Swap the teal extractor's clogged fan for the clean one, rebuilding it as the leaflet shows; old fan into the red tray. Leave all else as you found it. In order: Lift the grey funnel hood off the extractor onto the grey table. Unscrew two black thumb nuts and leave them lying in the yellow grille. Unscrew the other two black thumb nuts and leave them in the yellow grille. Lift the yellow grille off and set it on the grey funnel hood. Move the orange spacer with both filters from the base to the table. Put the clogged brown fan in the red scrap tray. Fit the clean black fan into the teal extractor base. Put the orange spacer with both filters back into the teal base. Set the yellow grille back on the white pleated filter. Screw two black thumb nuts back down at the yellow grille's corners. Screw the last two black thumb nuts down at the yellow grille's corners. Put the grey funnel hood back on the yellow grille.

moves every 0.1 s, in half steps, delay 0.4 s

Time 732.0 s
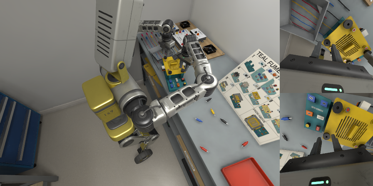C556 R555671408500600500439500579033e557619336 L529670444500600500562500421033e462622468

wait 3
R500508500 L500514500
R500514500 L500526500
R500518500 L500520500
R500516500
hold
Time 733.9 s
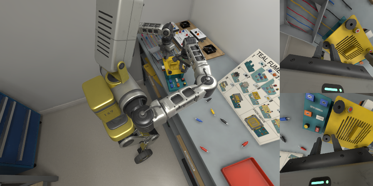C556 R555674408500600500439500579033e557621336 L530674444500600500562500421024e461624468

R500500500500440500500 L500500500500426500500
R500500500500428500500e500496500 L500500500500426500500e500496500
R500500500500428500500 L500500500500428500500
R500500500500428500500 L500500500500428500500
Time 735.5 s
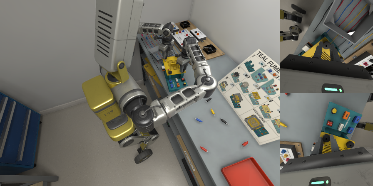C556 R555674408500600500426500433024e557622336 L530674444500600500573500569024e462624468

hold
R500500500500546500510 L500500500500546500510
R500500500500592500506e499492502 L500500500500592500506
R500500500500608500500 L500500500500608500500e498498501
R500500500500610500500 L500500500500610500500
R500500500500610500500 L500500500500610500500
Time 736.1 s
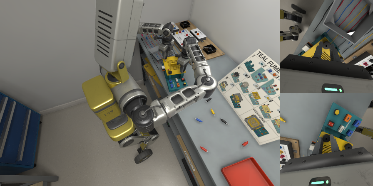C556 R555674408500600500425500434027e557622336 L530674444500600500576500565027e462624468

R500500500500610500500 L500500500500610500500e499498502
R500500500500610500500 L500500500500610500500
R500500500500594500470 L500500500500594500470
R500500500500518500500e499496502 L500500500500518500500
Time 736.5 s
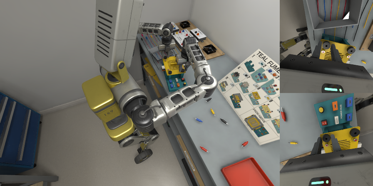C556 R555674408500600500400500510030e557621336 L529674444500600500599500490030e462624468

R500500500500436500500 L500500500500436500500e498498501
R500502500500398500500 L500500500500396500500
R500502500500390500500 L500500500500390500500
R500502500500390500500 L500500500500390500500e499498502
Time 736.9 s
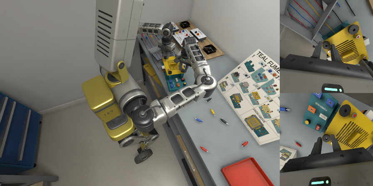C556 R555674408500600500430500571025e557621336 L529674444500600500570500428025e462624468

R500502500500390500500 L499500502500390500500
R500502500500390500500e500496500 L499500502500390500500
R500502500500404500510 L499500502500406500510
R500502500500482500506 L499500502500482500506
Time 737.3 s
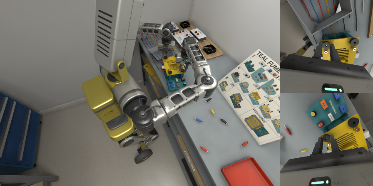C556 R555674408500600500400500505024e557622336 L530674444500600500600500495025e462624468

R500500500500566500500 L500500500500564500500e502496501
R500498500500602500500 L501500498500602500500
R500500500500610500500 L501500498501610498500
R500500500500610500500e499496502 L500502500500610500500e498498501
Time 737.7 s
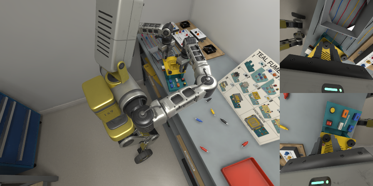C556 R555674408500600500421500439031e557622335 L530674444500600500580500560034e462625468

R502500501500610500500 L499500502500610500500
R502500501500610500500 L502500501500610500500
R500500500500594500470e499500502 L500500500500596500470
R500500500500518500500 L500500500500518500500
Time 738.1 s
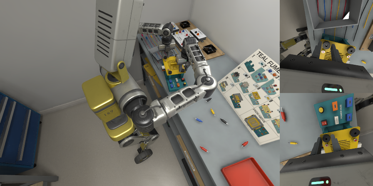C556 R555674408500600500401500510030e557621336 L529674444500600500599500490031e461624468

R500500500500436500500 L500500500500434500500
R501500498500396500500e501498498 L500500500500396500500e500498500
R501500498500390500500 L500500500500390500500
R501500498500390500500 L500500500500390500500
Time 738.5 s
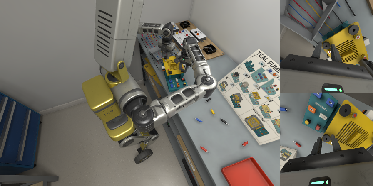C556 R556674408500600500430500571025e557621336 L530674444500600500569500428025e462624468

R501500498500390500500 L500500500500390500500e499498502
R501500498500390500500 L500500500500390500500
R501500498500406500510e501494498 L500500500500406500510
R501500498498482499505 L500500500500482500505
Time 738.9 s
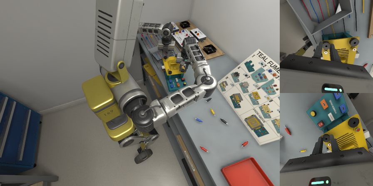C556 R555674408500600500400500505025e557622336 L530674444500600500600500495025e462624468

R500500500500564500500 L500500500500564500500e500498500
R499500502500602500500 L500500500500604500500
R500500500500610500500 L500500500500610500500
R500500500500610500500 L500500500500610500500e499498502
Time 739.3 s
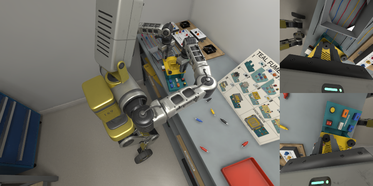C556 R556674408500600500420500440035e557621336 L529674444500600500580500560033e461624468

R500500500500610500500 L500500500500610500500
R500500500500610500500e499498502 L500500500500610500500
R500500500500596500470 L500500500500594500470
R500500500502518501500 L500500500500518500500
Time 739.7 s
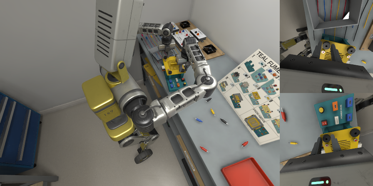C556 R555674408500600500400500510030e557622336 L529674444500600500599500490030e461624468

R500500500500434500500e500500500 L500500500500436500500
R500500500500396500500 L500500500500396500500
R500500500500390500500 L500500500500390500500e499496502
R500500500500390500500e500498500 L500500500500390500500
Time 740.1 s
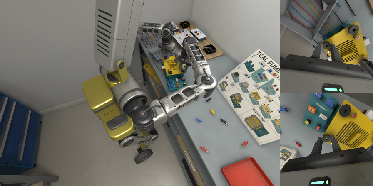C556 R555674408500600500430500572024e557622336 L530674444500600500570500428024e462624468

R500500500500390500500 L500500500500390500500
R500502500500390500500 L500502500500390500500
R500502500500406500510 L500502500500406500510
R500502500500484500507e500498500 L500502500500482500506
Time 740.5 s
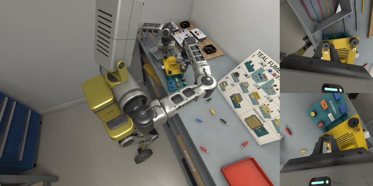C556 R555674408500600500400500504023e557622336 L529674444500600500600500495024e461624468

R500500500500566500500 L502500501500564500500e502496501
R500498500500602500500 L500500500500602500500
R502500501500608500500e499498502 L500498500500610500500
R502500501500610500500 L500500500500610500500
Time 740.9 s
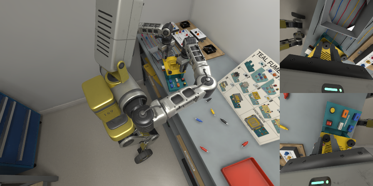C556 R555674408500600500420500440033e557622336 L529674444500600500580500560034e461625468

R500500500500610500500e499498502 L500500500500610500500
R500500500500610500500 L500500500500610500500
R500500500500602500500e500496500 L500500500501602498500e501496502
R500500500500564500500 L500500500500564500500
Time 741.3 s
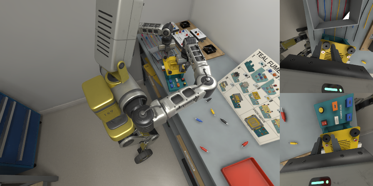C556 R556674408500600500400500510030e557622336 L530674444500600500599500490030e461624468

L500500500500522500500
hold
R498500499500500500500 L500500500500500500500
hold
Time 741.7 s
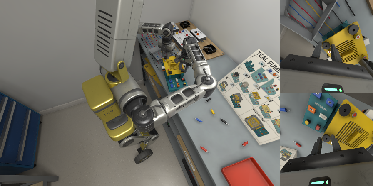C556 R556674408500600500435500576030e557621336 L529674444500600500565500424030e461624468

hold
R502500499500454500470 L500500500500454500470
R500500500500408500500 L500500500500406500500
R500500500500392500500e500498500 L500500500500392500500
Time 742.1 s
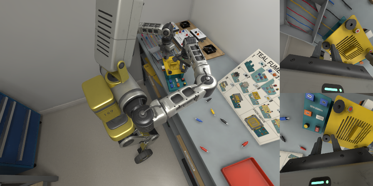C556 R555674408500600500438500579030e557621336 L530674444500600500561500421030e461624468

R500500500500390500500 L500500500500390500500e499496502
R500500500500390500500 L500500500500390500500
R500500500500390500500 L500500500500390500500
R500500500500390500500 L500500500500390500500
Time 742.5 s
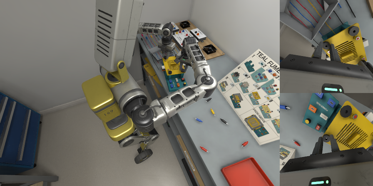C556 R555674408500600500411500545024e557621336 L530674444500600500589500455023e461624468

R501500498500404500510 L500500500500406500510e502496501
R501500498500482500506 L502500501500482500507
R500500500500566500500e499496502 L502500501500564500500
R499500502500602500500 L500500500500602500500
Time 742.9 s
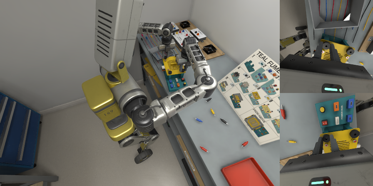C556 R555674408500600500407500464024e557622336 L529674444500600500593500536023e461624468

R500500500500608500500e499496502 L500500500500610500500
R500502500500610500500 L500502500500610500500
R502500501500610500500 L501500498500610500500
R500500500500610500500e499496502 L498500499500610500500e499496502
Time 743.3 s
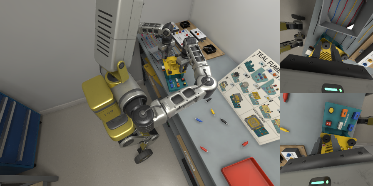C556 R555674408500600500405500469030e557622336 L530674444500600500595500531030e461624468

R500500500500596500470 L500500500500596500470
R500498500500518500500 L500500500500518500500
R500500500500434500500 L500500500500434500500
R500500500500396500500e501498498 L500500500500396500500e499498502
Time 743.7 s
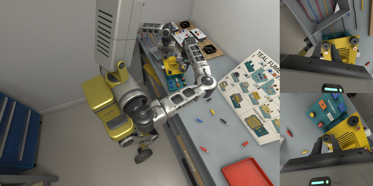C556 R556674408500600500413500549030e557621336 L530674444500600500587500450030e462624468

R500500500500390500500 L500500500500390500500
R500500500500390500500 L500500500500390500500
R500500500500390500500 L500500500500390500500e502498501
R500500500500390500500 L500500500500390500500
